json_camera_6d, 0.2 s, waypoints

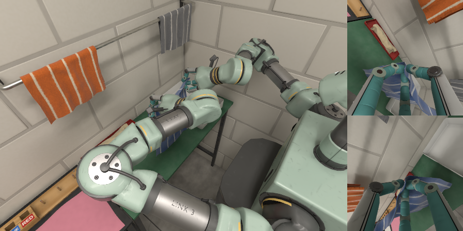R 49 -136 769, -65 1 76, 44 82 36, 0, tips 0 -10 144, 5 4 142, -5 3 142. L -74 -22 667, -65 0 76, -44 -82 -37, 0, tips 0 10 143, 5 -3 142, -5 -3 141. Base. Camera 1625, -3 -70 -72
{"right": {"position": [0.049, -0.136, 0.769], "rotation": [0.625, -0.569, 0.534, 0.438, 0.822, 0.363], "gripper": 0.000, "thumb": [0.000, -0.010, 0.144], "index": [0.005, 0.004, 0.142], "middle": [-0.005, 0.003, 0.142]}, "left": {"position": [-0.074, -0.022, 0.667], "rotation": [-0.624, 0.571, -0.534, -0.435, -0.821, -0.369], "gripper": 0.000, "thumb": [0.000, 0.010, 0.143], "index": [0.005, -0.003, 0.142], "middle": [-0.005, -0.003, 0.141]}, "base": [0.000, 0.000, 0.000]}

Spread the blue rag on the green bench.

{"right": {"position": [0.049, -0.136, 0.769], "rotation": [0.625, -0.569, 0.534, 0.439, 0.822, 0.363], "gripper": 0.028, "thumb": [0.000, 0.014, 0.127], "index": [-0.023, -0.013, 0.116], "middle": [0.022, -0.013, 0.117]}, "left": {"position": [-0.074, -0.022, 0.667], "rotation": [-0.624, 0.571, -0.533, -0.436, -0.821, -0.369], "gripper": 0.026, "thumb": [0.000, -0.013, 0.128], "index": [-0.021, 0.012, 0.117], "middle": [0.021, 0.013, 0.118]}, "base": [0.000, 0.000, 0.000]}
